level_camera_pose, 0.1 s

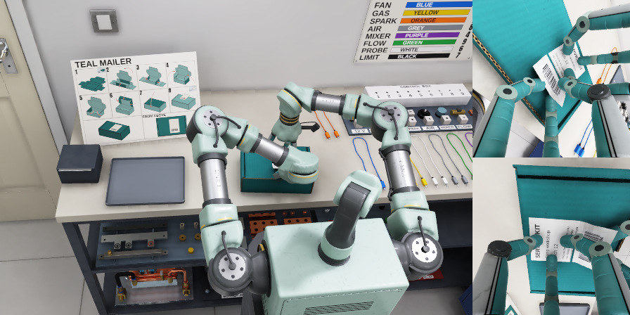R 203 1069 1038, 0 100 3, -47 3 -88, 29, tips 0 -22 146, 19 12 146, -19 12 146. L 209 1063 963, -4 74 67, -5 -67 74, 21, tips 0 19 147, 15 -10 146, -16 -9 147. Base. Camera 1977, 3 73 69, 100 -4 0
R551767510500600503453503412029t500500500i500500500m500500500 L552766491496574567495433574021t500500500i500500500m500500500 B500500500

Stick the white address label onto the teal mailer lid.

R551769510500600503453503412030t500499501i501499500m499500500 L552764487496579561495439579026t500499500i508498501
